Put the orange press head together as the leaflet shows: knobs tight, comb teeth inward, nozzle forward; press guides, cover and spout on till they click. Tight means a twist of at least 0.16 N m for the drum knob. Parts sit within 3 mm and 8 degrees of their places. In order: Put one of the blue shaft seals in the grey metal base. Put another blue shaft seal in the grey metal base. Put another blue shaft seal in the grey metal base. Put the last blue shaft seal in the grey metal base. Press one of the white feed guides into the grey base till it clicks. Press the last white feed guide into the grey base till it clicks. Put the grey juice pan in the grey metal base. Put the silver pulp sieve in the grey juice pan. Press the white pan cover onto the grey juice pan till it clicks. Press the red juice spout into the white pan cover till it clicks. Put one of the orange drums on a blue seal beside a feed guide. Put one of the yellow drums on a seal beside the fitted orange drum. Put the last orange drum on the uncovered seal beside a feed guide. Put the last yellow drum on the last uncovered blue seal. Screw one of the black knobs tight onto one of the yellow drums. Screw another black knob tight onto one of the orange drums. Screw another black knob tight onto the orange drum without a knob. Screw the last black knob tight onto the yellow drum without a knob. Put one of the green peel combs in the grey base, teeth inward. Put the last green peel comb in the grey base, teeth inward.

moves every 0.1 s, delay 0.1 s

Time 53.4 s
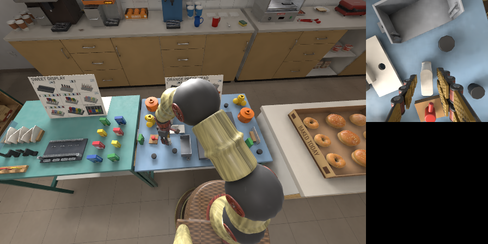C557 R478715349500600500470500405041e512560299

hold
R501498499500500500471
hold
hold
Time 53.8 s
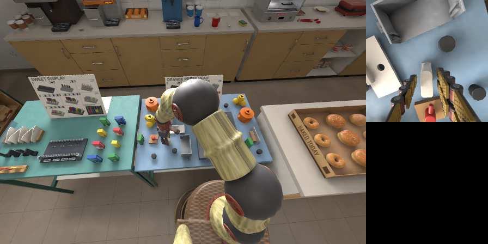C557 R478716350500600500470500405041e512560300

R501498499
hold
hold
hold
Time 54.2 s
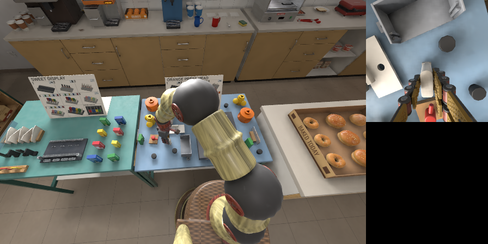C557 R478716350500600500470500405022e512560300

hold
hold
hold
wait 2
R502487500
